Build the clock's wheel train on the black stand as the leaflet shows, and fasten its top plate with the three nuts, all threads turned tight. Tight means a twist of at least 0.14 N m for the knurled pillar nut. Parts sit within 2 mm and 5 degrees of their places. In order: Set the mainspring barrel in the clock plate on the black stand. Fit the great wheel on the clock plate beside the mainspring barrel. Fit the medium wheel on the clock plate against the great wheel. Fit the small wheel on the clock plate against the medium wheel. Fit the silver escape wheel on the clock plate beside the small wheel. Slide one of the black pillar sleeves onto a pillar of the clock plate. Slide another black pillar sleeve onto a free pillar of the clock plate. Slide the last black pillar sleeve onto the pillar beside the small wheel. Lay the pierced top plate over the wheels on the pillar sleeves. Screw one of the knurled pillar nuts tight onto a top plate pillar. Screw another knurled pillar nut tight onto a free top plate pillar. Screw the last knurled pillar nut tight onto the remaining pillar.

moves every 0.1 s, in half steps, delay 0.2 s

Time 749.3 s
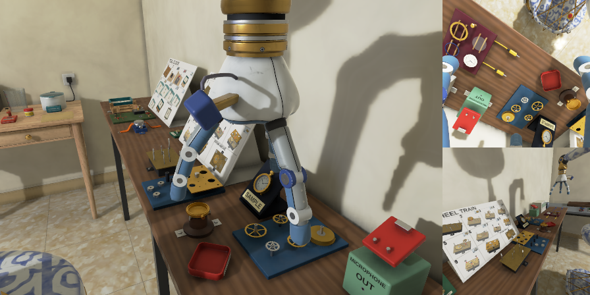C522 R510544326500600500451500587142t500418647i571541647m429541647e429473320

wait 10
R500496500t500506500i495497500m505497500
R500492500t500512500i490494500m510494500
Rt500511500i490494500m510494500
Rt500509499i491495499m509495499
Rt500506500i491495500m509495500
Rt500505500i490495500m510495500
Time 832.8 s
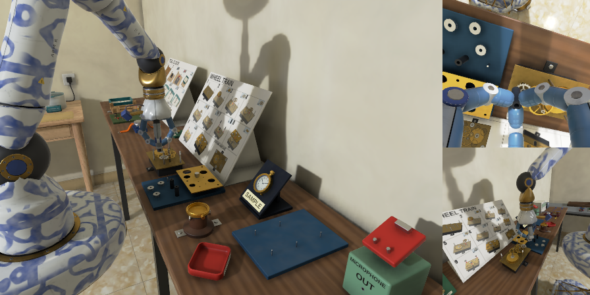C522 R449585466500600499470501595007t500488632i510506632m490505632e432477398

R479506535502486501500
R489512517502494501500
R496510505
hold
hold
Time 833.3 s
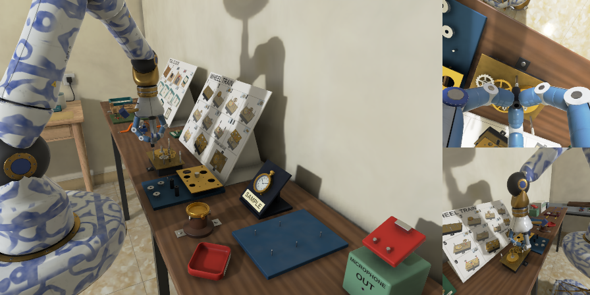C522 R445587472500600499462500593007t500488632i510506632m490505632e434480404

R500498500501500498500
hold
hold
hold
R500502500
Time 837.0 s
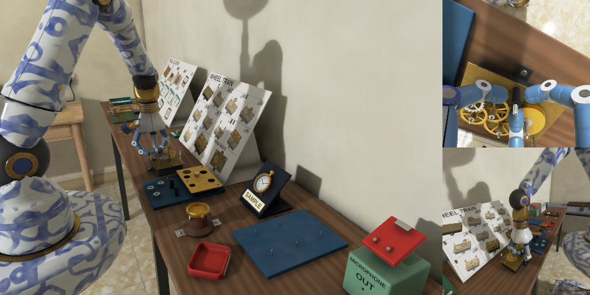C522 R445597472500600500462500593021t500481633i517509633m484509633e437484409

R500462500
R498466499
R500476500
hold
hold
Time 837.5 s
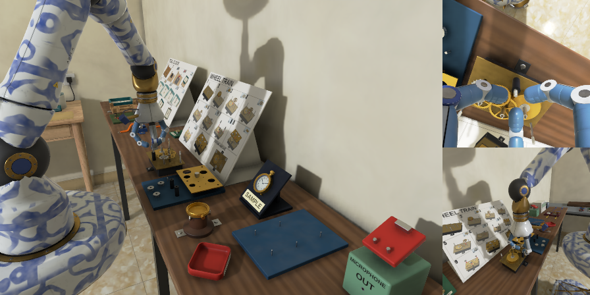C522 R445590472500600500462500593021t500481633i517509633m484509633e434481405

R500500500
hold
R501498498t500499500i501501500m498501500
R502496494500502500500
R506492487500506500500
R517494470500512500500
R528498453500518500500
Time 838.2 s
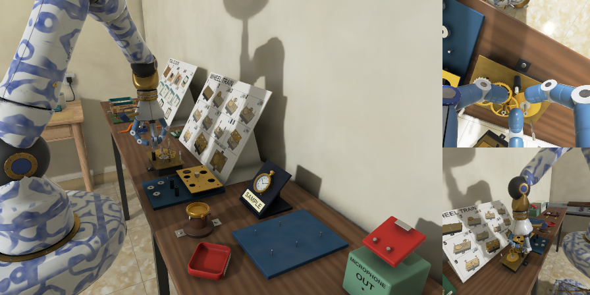C522 R445589471500600500463500593024t500480633i517510633m483510633e434480404

R539500434500526500500
R545500420499530502500
R549498416499530502500
R547500417500532500500
R541504425498530499500
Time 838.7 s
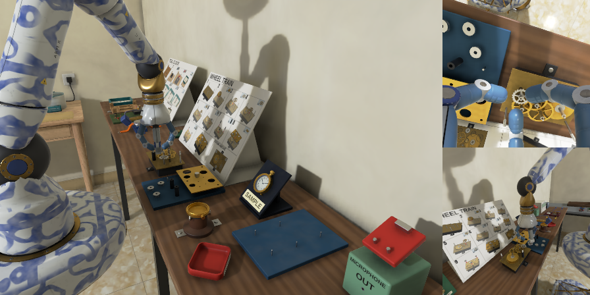C522 R455589455500600500484500599024t500480633i517510633m482510633e431476393

R535510435497526500500
R527524455499518502500
R517534473500508500500
R509532486498502499500
R501524496
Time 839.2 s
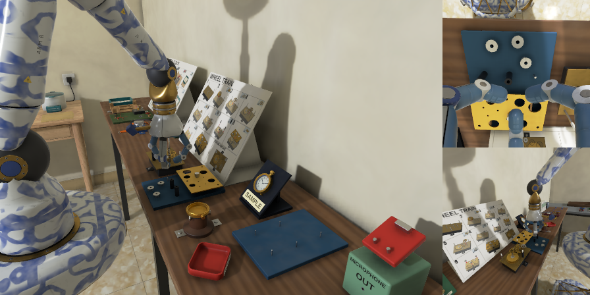C522 R465593438499600501507500600024t500480633i517510633m482510633e431475389

R498514499
hold
R500500500
hold
hold
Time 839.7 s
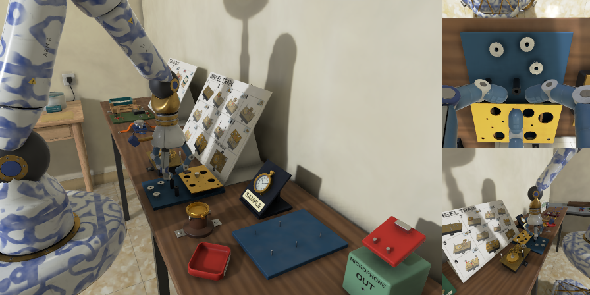C522 R465597437500600500507500600024t500480633i517510633m482510633e433476390

R502508501
R502518501
R501522498
R501524498
R500522500
R500518500
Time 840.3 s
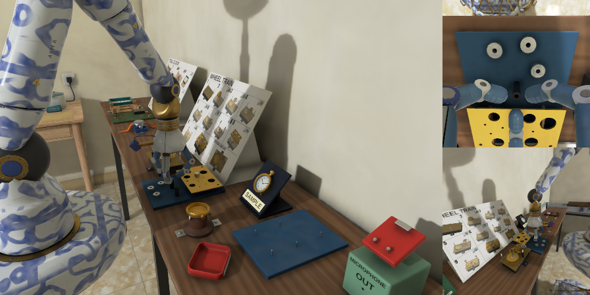C522 R465602437500600500507500600024t500480633i517510633m482510633e436477393

R500510500
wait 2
Rt500503500i497498500m503499500
Rt500505500i495497500m505498500
Rt500505500
Rt500504500i495497500m504497500
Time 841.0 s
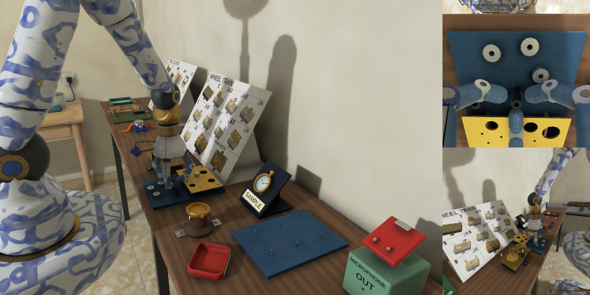C522 R465604437500600500507500600020t500482633i515509633m484509633e438478394

Rt500504500i495497500m504497500
Rt500504500i495497500m504497500
Rt500504500i495497500m505497500
Rt500500499i498499498m501500499
Rt500502498i496497496m503498497
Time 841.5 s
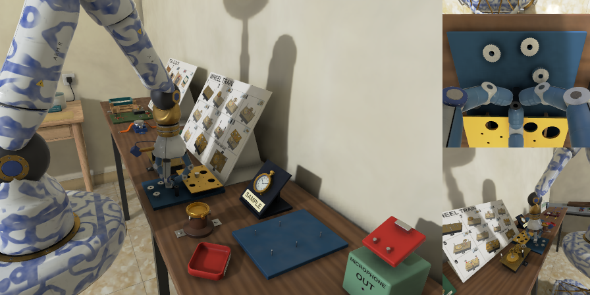C522 R465604437500600500507500600008t500487633i510506634m489506633e438478394

Rt500504497i493496494m506497495
R500498500i494496495m506497496
R500492500
R500484500m504497497
R500480500i495497496
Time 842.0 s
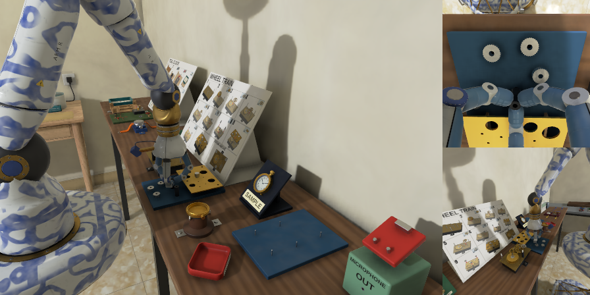C522 R465604437500600500507500600007t500488632i509505633m490506632e437478393

R500476500
R500474500t500502498i497497498m503499498
R500476500
R500484500
hold
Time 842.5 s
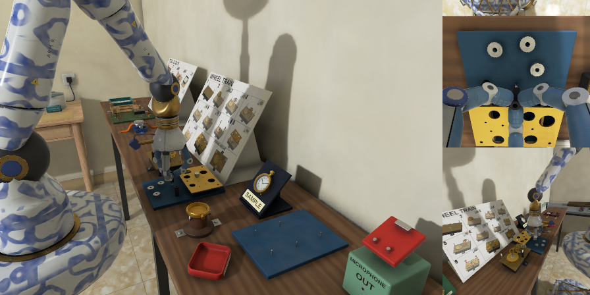C522 R465598437500600500507500600007t500487632i509505633m490506632e433476391

hold
hold
R500490500500498500500
R500476500500492500500
R499460507500486500500
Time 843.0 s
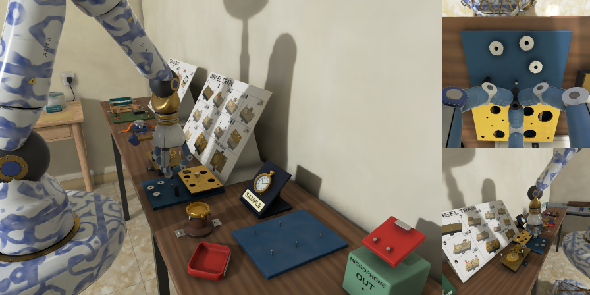C522 R465595437500600500506500600007t500487632i510505633m490506632e432475390

R497452516500480500500
R493458533500476500500
R490472554500474500500t500504498i495497497m503497498
R486488574500472500500
R483498590500470500500
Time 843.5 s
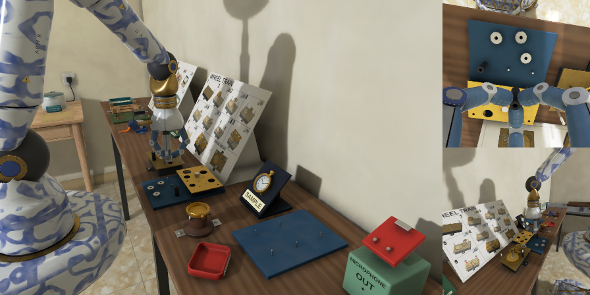C522 R464585445500600500487500599007t500487632i510505633m490506632e429474389

R481500596500468500500i495497496m504498497e544528547
R481500598502468501500t500503498i497497497m503499498
R481500598502468501500i496497497m504498498
R478500599503468500500i496496497
R480500597503470500500t500504498m504497497
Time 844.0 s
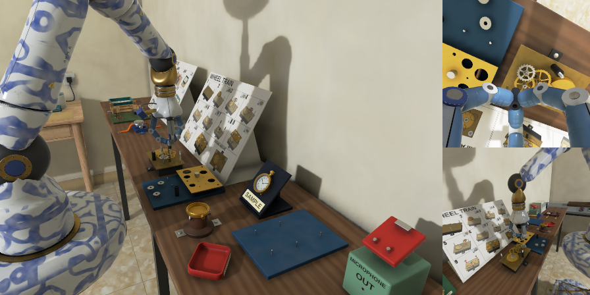C522 R459585470500600499459501591007t500487632i509505633m490505632e440482402

R481500593501470498500
R485500578501474498500
R487502559503480500500i495496496
R493506533503488500500t500503498i496497497m503498498
R497510516t500504498i495496497m504498498
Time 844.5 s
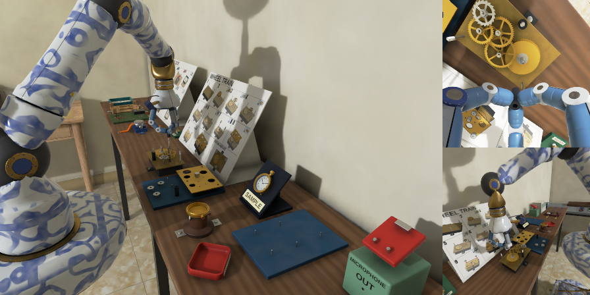C522 R454585493500600499437500578007t500487632i509505633m490505632e444492418

R501508506t500503498i496497497m503498498
Ri497497497
R500500500
hold
hold
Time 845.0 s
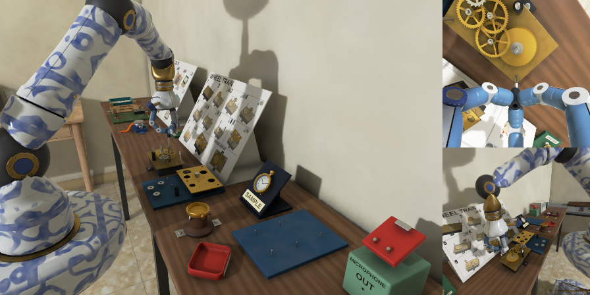C522 R453587495500600500436500577007t500487632i510505633m490505632e444494419

R498500499
R497502500
R497504500
R500506500
R500508500
R500510500
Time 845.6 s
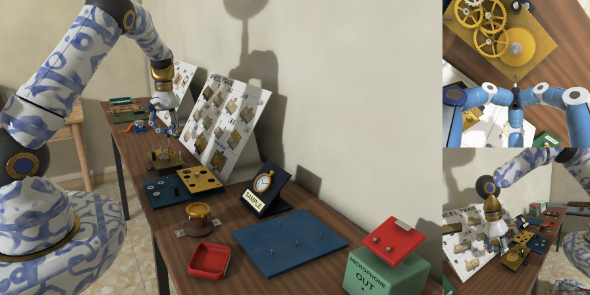C522 R453588495500600500436500577007t500487632i510505632m490505632e444494420

hold
hold
hold
R500508500
R500518500
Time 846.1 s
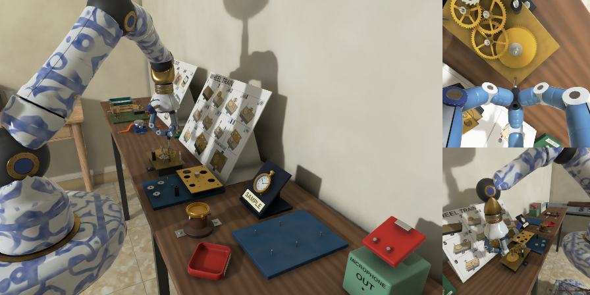C522 R453589495500600500436500577007t500487632i510505632m490505632e445495420

R500524500
R498526499
R498526499
R500524500
R500518500
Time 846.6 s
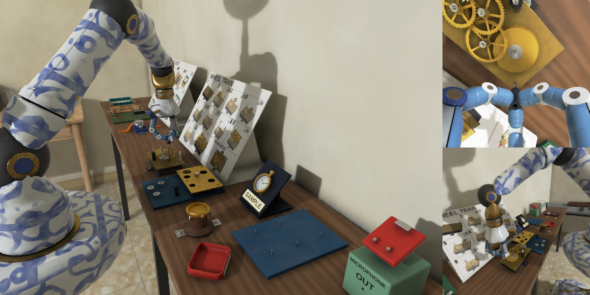C522 R453595495500600500436500577007t500487632i510505632m490505632e446497422

R500512500i497497498m503499498
hold
hold
Rm502498499
hold
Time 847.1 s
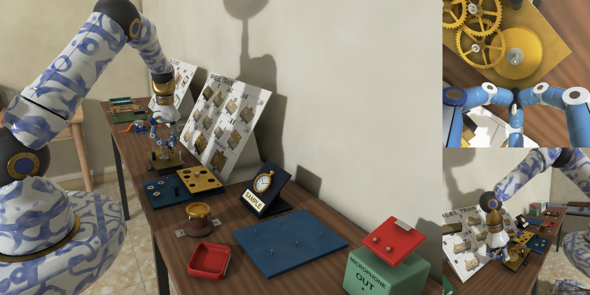C522 R453599495500600500436500577007t500487632i510505633m490505632e446498423

Rt500503499i498498499m502499499
Rt500501499i499499499m501500499
Rt500499500i501500500m500501500
Ri501501500m499501500
Rt500498500i502501500m498501500
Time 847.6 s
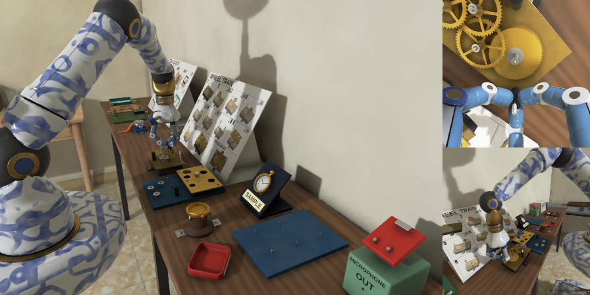C522 R453598495500600500436500577008t500487632i510505633m490506632e446498423

Rt500497500i502501500m498501500
Rt500494500i506503500m495503500
Rt500496500
Rt500498500i504503500
hold
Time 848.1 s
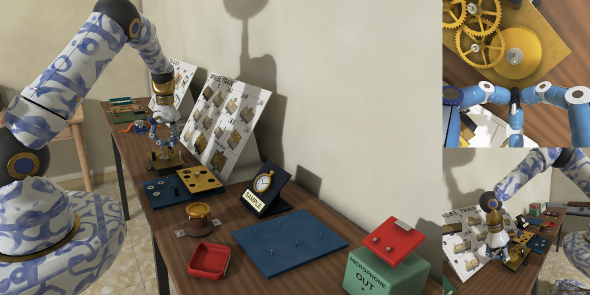C522 R453598495500600500436500577017t500482633i514507633m486508632e446498423

hold
R500492500
R500484500
R500470497
R501460498
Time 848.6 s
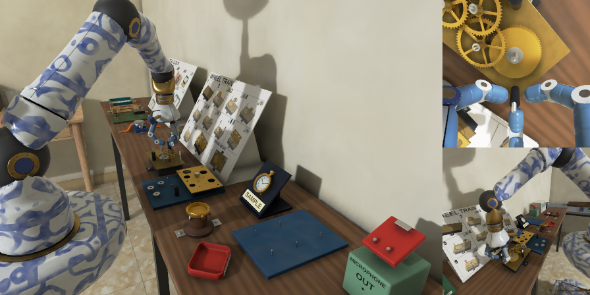C522 R453596495500600500436500577022t500481633i517509633m484509633e446497422

R500466500
R500478500
R500488500
hold
hold
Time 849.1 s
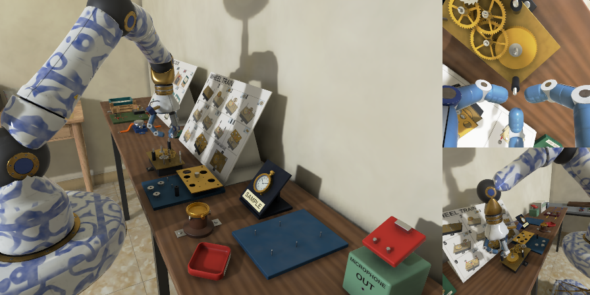C522 R453590495500600500436500577022t500481633i517509633m484509633e445495420

hold
R500486500500502500500t500499500i501501500m498501500
R500470497500508500500
R503454484500516500500m499501500
R507444469500522500500
R513452446500528500500
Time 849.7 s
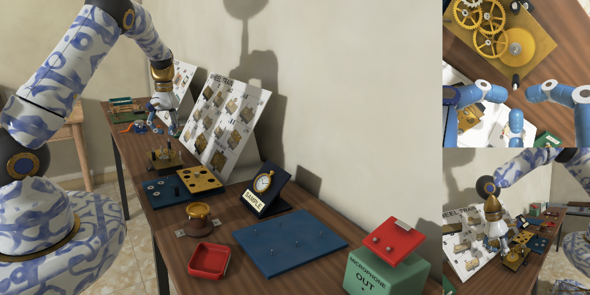C522 R453585494500600500439500579024t500480633i518510633m482510633e443492418

R520468426499530502500
R523484405499530502500
R527494395499530502500
R526498392499530502500
R526500392497530500500
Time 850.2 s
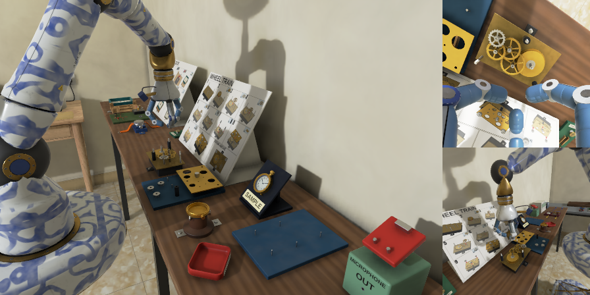C522 R458576476500600501462499593025t500480633i518510633m482510633e436480401

R526500389497530500500
R525502391499530502500
R526506392499530502500
R526514399497530500500
R520534416497526500500
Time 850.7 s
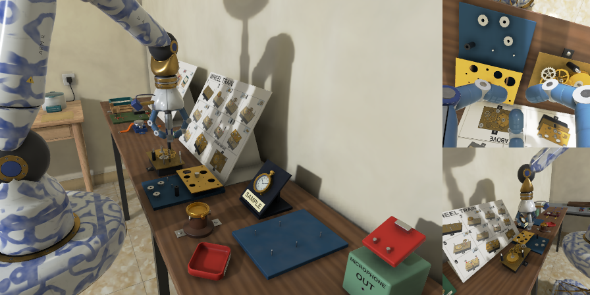C522 R465576446500600501490499599025t500480633i518510633m482510633e425473385

R515552435497520500500
R511568458
R506574477
R502560491
R501538498
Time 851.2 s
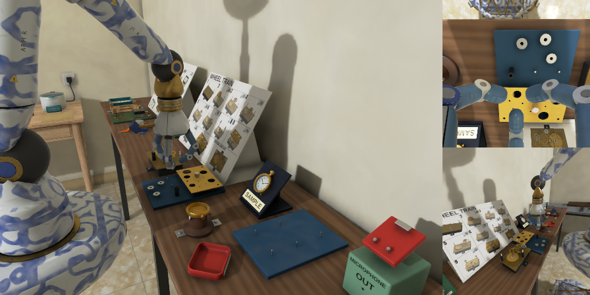C522 R470590428499600500507500600025t500480633i518510633m482510633e429474385

R500518500
R500504500501500498500
hold
hold
R501508498
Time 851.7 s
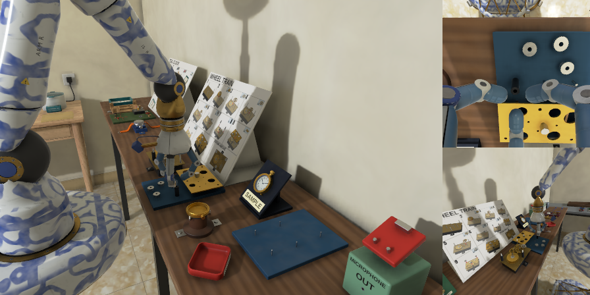C522 R470597428500600500507500600025t500480633i518510633m482510633e432475386

R501518498
R501522498
R501524498
R501522498
R500518500
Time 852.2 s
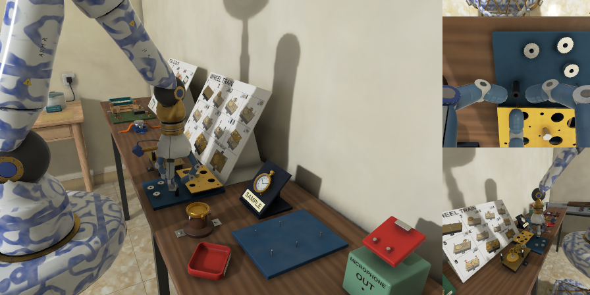C522 R470601427500600500507500600025t500480633i518510633m482510633e436476388

hold
R500502500
hold
R500500500
Rt500503500i497498499m502499500
Rt500505500i495497499m504497500
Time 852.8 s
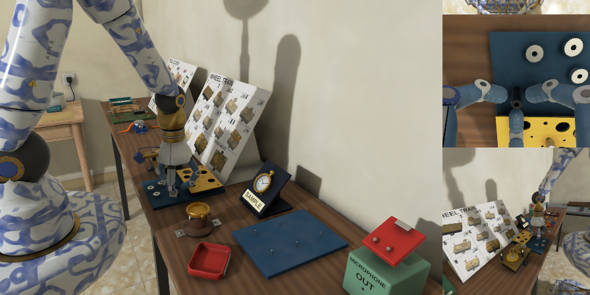C522 R470604427500600500507500600025t500480633i518510633m482510633e437477389

Rt500505500
Rt500504500i496498500m504497500
Rt500504500i496498500m505498500
Rt500504500i496498500m505498500
Rt500504500i496497500m505498500
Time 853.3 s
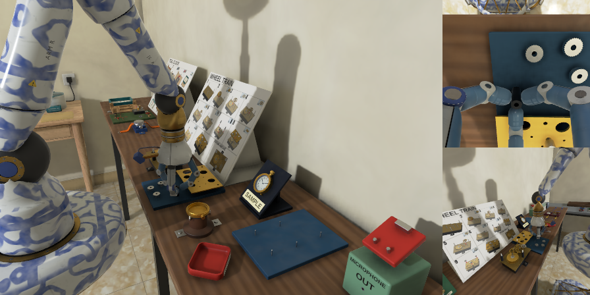C522 R470604427500600500507500600012t500486633i512507633m487507633e437477389

Rt500499500i500499500m502499500
Rt500501498i497498497m503498497
Rt500504496i495497495m505497495
Ri494497496
R500492500t500504498m504498497
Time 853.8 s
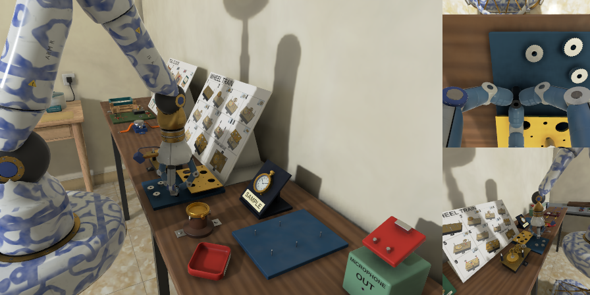C522 R470604427500600500507500600007t500488632i511506632m491505632e437477389

R500484500
R500480500
R500476500
R500474500
R500476500
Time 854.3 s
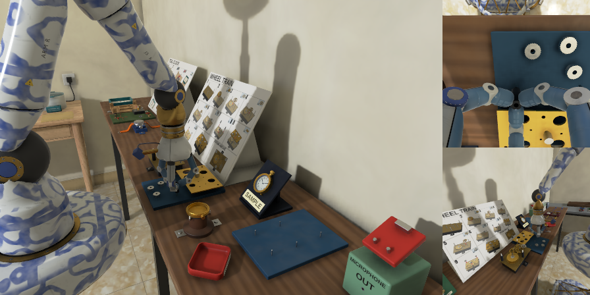C522 R470599427500600500507500600007t500488632i510506632m490505632e434476387

R498484499
hold
hold
hold
R500488500500504500500
R502474501500510500500
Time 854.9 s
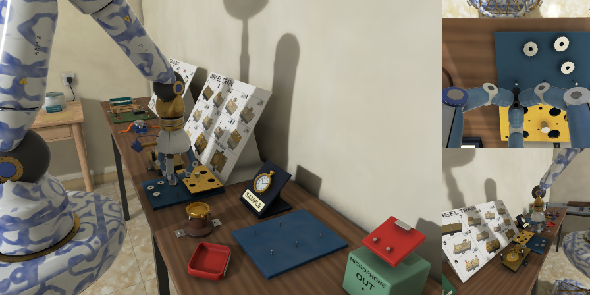C522 R470596427500600500507500600007t500488632i510506632m490505632e432475386

R500460510500516500500
R498452522500522500500
R497460542500526500500
R496476561500528500500
R495490581499530502500
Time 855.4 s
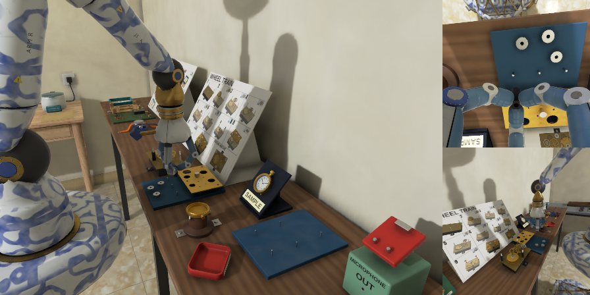C522 R470587431500600500521500598007t500488632i510506632m490505632e426473385

R492498597500534500500
R493500603501534498500
R493500600503532500500
R493500585502528501500
R494502565501522498500
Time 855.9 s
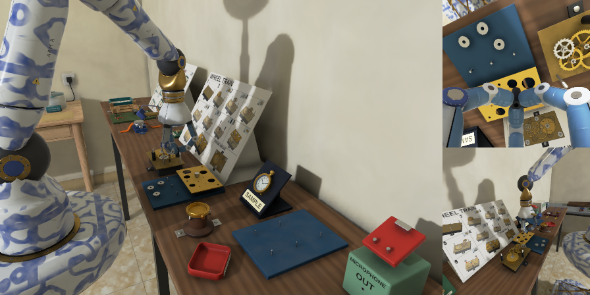C522 R468585455500600499549501587007t500488632i510506632m490506632e435478397

R497508539501512498500
R499512517503506500500
R501508506
hold
hold
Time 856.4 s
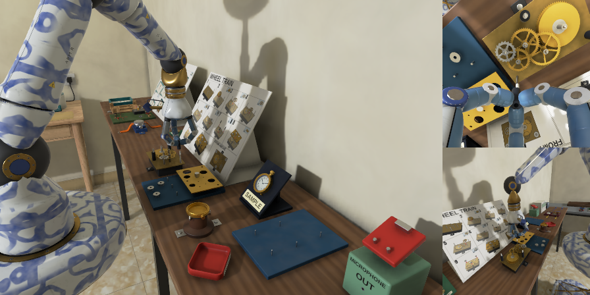C522 R467587467500600500562500579007t500488632i510506632m490506632e438482404

hold
R503500500
hold
R503502500
R501504498
R501508498i496496496m503498498
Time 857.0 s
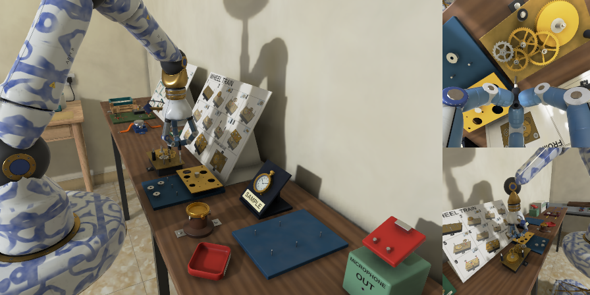C522 R467587467500600500561500579007t500488632i510506632m490506632e438482404

R500510500
hold
hold
hold
R500508500
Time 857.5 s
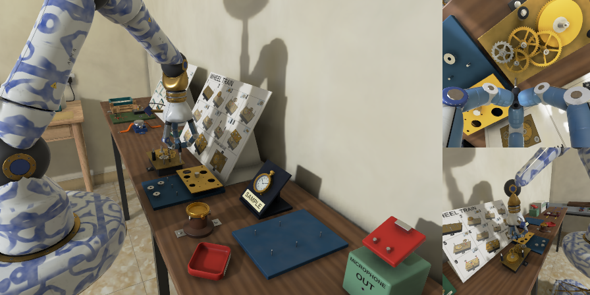C522 R467589467500600500561500579007t500488632i510505632m490505632e439482404

R500518500
R500524500
R500526500
R500526500
R500524500
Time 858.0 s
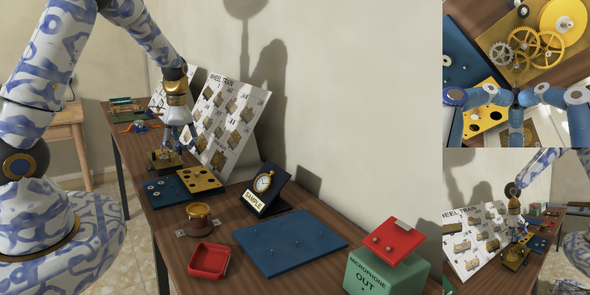C522 R467594467500600500561500579007t500488632i510505631m490505632e440484406

R500518500
R500512500
R500506500
hold
hold
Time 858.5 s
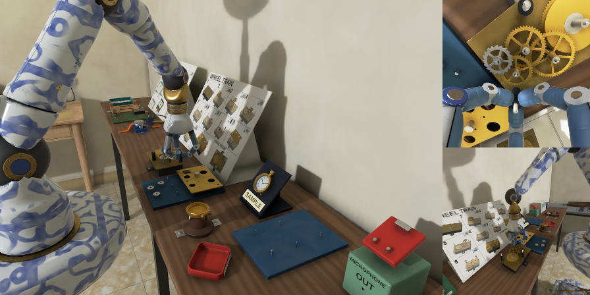C522 R467598467500600500561500579007t500488632i510505631m490505632e442485408

hold
Rt500502499i498499499m502499499
Rt500501500i499500500m501500500
Rt500499500i501500500m499500500
Rt500498500i502500500m498501500
Rt500497499i502501499
Rt500497500i503501500m497502500
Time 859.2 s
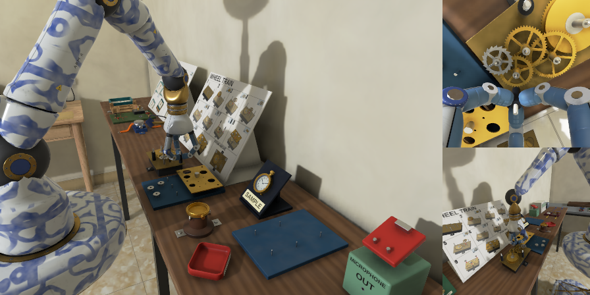C522 R467598467500600500561500579011t500486632i512506632m489506632e442485408

Rt500495500i504503500m495503500
hold
hold
hold
R500492500i501501500
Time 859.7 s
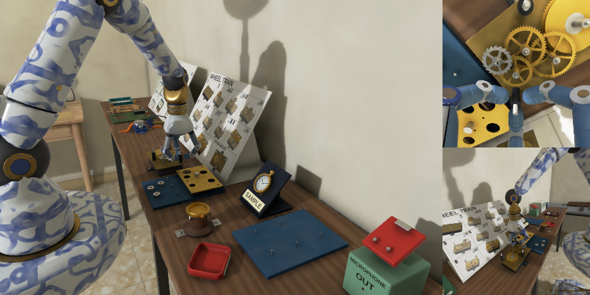C522 R467598467500600500561500579021t500481632i516509632m484509632e442485408

R500480500i501500500
R498460499i500500501
R498436499
R501422498
R501418498
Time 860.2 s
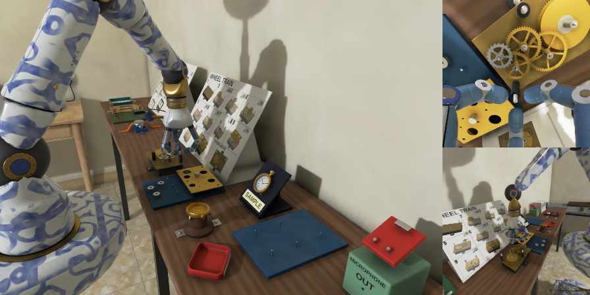C522 R467588467500600501561499579022t500481632i516509633m483509632e439482405

R500428500
R500450500
R500474500
R500490500
hold
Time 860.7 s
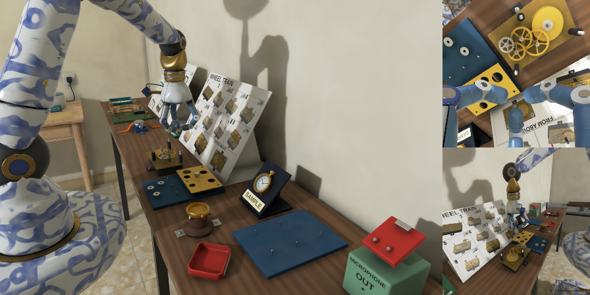C522 R467574467500600501561499579022t500481632i516509633m483509632e434479400

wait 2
Rt500498503i502502502m498502503
Rt500485511i514508511m486508511
Rt500466516i534520516m467520516
Rt500448512i547527512m453527512
Rt500457504i542524503m458524503
